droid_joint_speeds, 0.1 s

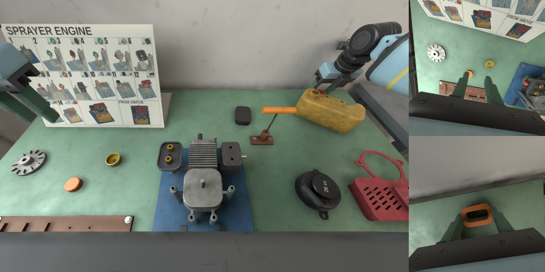R joints 117 44 -82 55 82 -80 8, 687 -435 25, 21 1 -98, 4 -100 0, 61. L joints 146 67 -90 120 -70 105 -125, 413 319 188, 0 0 -100, 0 -100 0, 36. Torso joints 331. Base. Head 0 54. Camera 211 0 401, 58 0 -81, 0 -100 0

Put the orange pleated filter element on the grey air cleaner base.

[0.24, 0.01, 0.10, 0.10, 0.00, -0.33, -0.02, 0.53, 0.00, -0.01, 0.00, -0.01, 0.00, 0.00, 0.00, 0.68, 0.000, 0.000, 0.000, 0.00, 0.00, 0.00]
